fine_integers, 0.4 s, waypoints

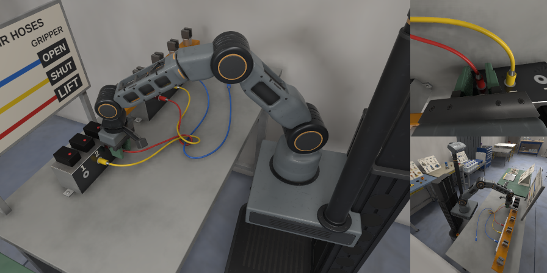R 586 152 904, 10 -2 -99, 13 99 -1, 27. Base. Camera 122 696 1551, 24 -70 -68, -96 -29 -4
58577,15186,90402,2036,30347,-211,2737,0,0,0

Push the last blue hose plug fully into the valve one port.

56831,13718,93979,2682,30300,-247,3537,26,0,-6
